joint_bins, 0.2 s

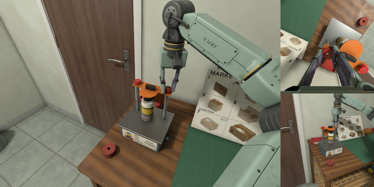R joints 39 111 -66 91 -67 112 -139, 689 95 261, 0 0 -100, -36 93 0, 27. Torso joints 618. Base. Head 22 35. Camera 238 33 544, 76 30 -58, 37 -93 0

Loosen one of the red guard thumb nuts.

125 121 135 128 121 135 52 51 128 128 128 128 128 128
